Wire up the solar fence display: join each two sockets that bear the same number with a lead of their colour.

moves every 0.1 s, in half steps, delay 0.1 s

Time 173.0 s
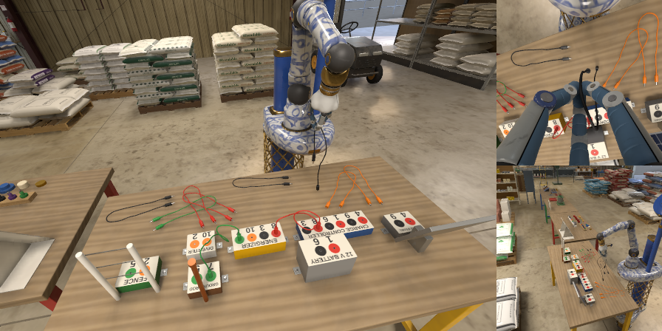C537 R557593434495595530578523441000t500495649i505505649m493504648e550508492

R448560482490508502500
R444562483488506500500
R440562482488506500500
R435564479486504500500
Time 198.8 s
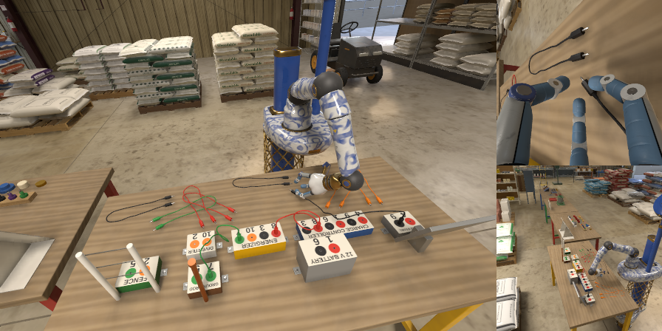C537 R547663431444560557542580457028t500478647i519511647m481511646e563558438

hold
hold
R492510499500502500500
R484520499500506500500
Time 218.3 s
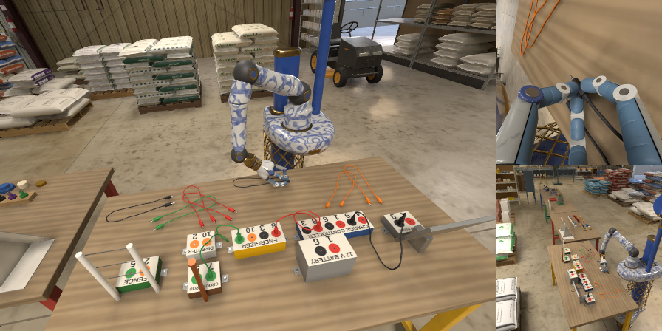C537 R533666448580560497440580502008t500490643i513504645m488504645e495551471

R500478500e504482510
Rt500501500e501494504
Ri489499495
hold
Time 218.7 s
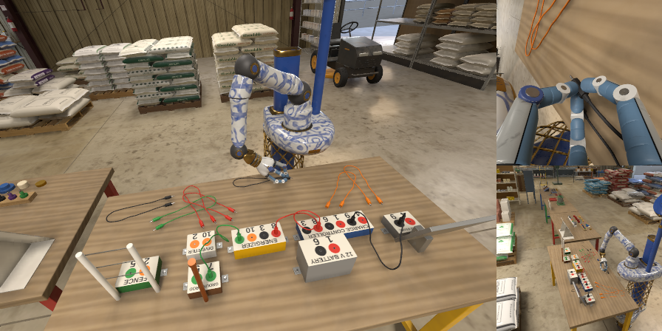C537 R533662448580560497440580502008t500490644i513504645m488504645e496547473

R500498500
R502490498500498502500m511498496
R503480493499498506500
R508466474497500519500
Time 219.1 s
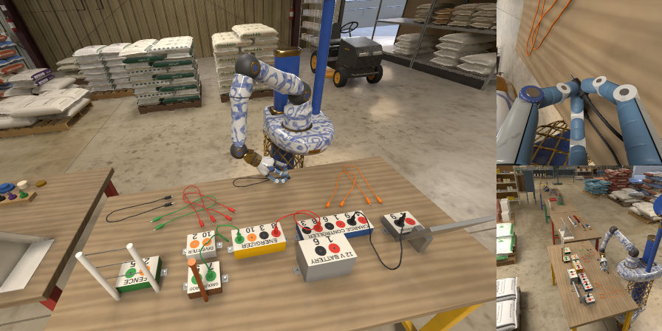C537 R533661447579561498439579501008t500490644i512504645m488504645e497547473

R514456451497500533500
R524448425496496549500
R528446404494494562500
R533446393494494570500m511499494
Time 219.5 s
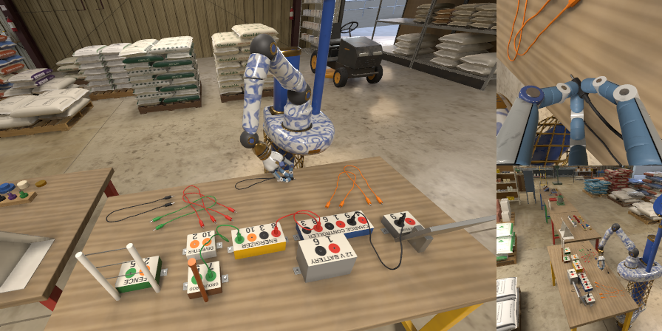C537 R536652435559581497419559498008t500490644i512504645m488504645e512532472

R534448391494496570500
R534448387494496570500
R533448385496494570500
R533448383496494572500
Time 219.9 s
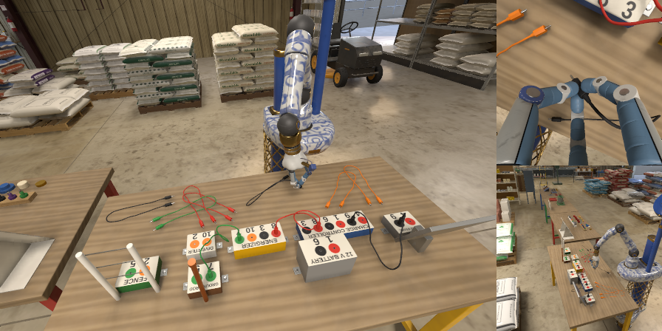C537 R542641411513599494401512492008t500490644i512504645m488504645e543520469

R531450383498496569500
R531450383497496565500
R529452385498496559500
R527456394498496549500m512499495
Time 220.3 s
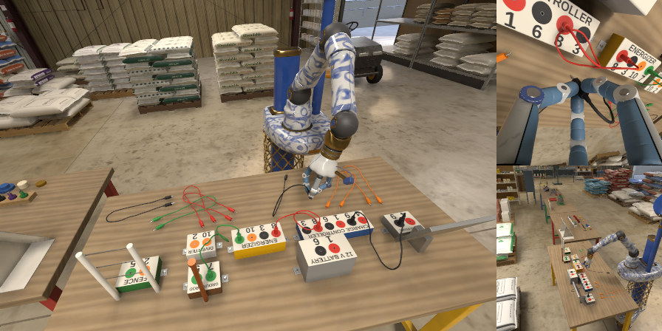C537 R548629386467594492406466489008t500490644i512504645m488504645e571526462

R520462405501498540500
R513472431501498528500
R507484456499498518500m512498495
R501492480500500510500
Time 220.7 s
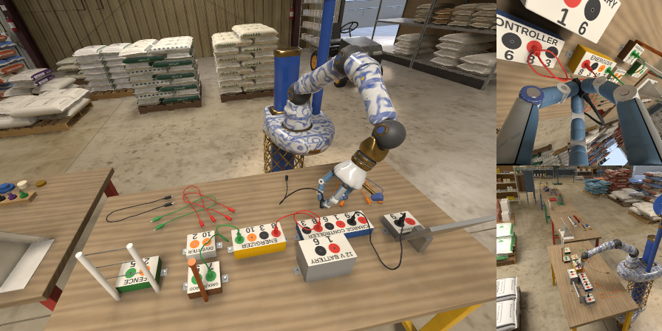C537 R553621368446583491418445487008t500490644i512504645m488504645e583541452

hold
hold
hold
R498500500
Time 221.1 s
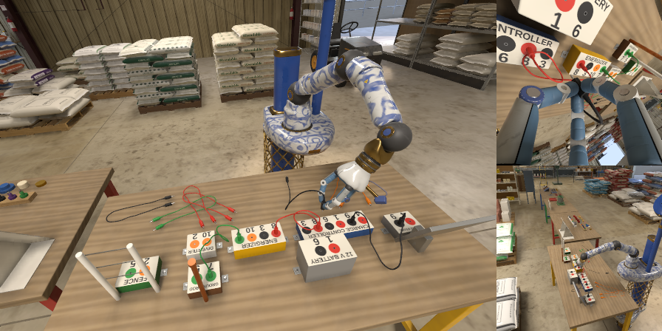C537 R553621367443582491419442487008t500490644i512504645m488504645e584545450

hold
B502499500
Rt500499500 B508496500
B517491500
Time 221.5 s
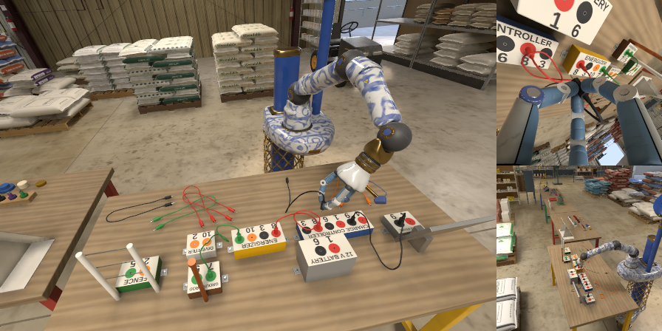C537 R553621366443582491419442487008t500490644i512504645m488504645e584545450

B525486500
Rt500502499i491498496m509498496 B530483500
B532483500
B529484500
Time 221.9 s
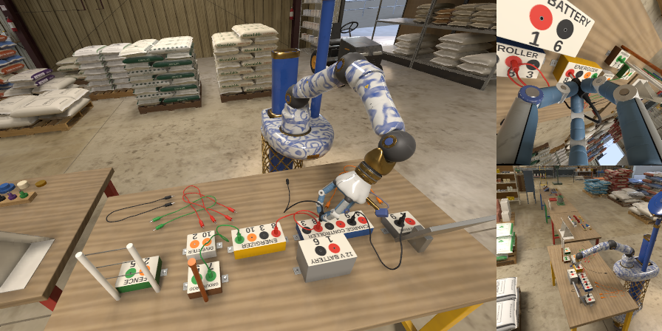C537 R548621354443582491419442487008t500490643i512504645m488504645e580545439

Rm510498496 B522488500
B513493500
hold
Rm510498495
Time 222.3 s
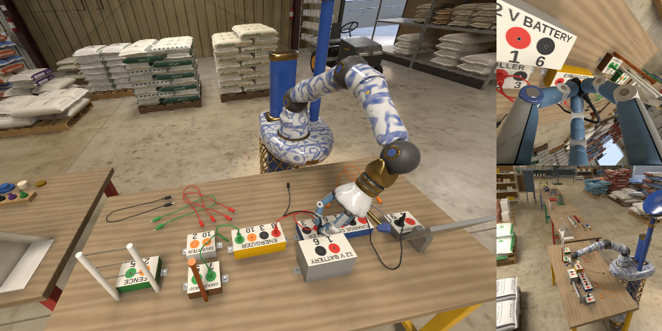C537 R545621345443582491419442487008t500490643i512504645m488504645e576545429

Ri490498496
hold
hold
R504510499i490498495
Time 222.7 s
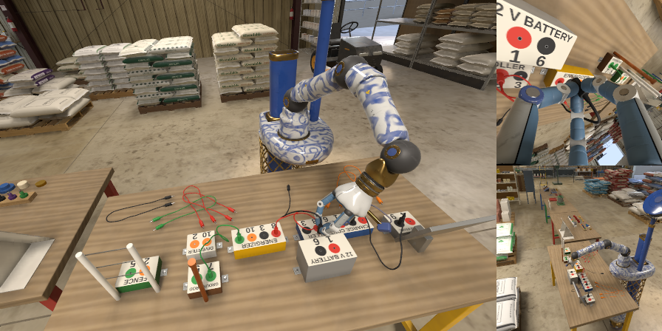C537 R545621346443582491419442487008t500490643i512504645m488503645e577545429

R508522501500498500500m510499495
R510538500500496500500
R512546500
R510546498500498500500
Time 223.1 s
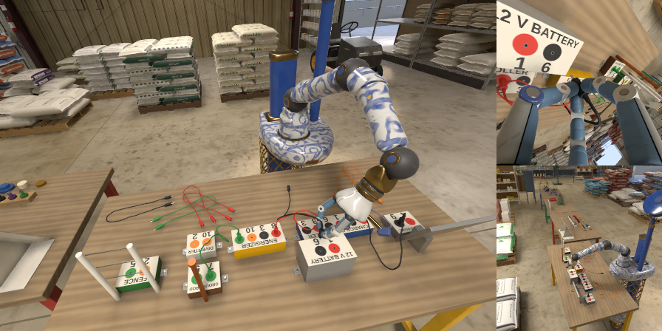C537 R547627346443582490420442486008t500490643i512504645m488503645e578547428

R508540499
R502526502
R500516502
R500508500
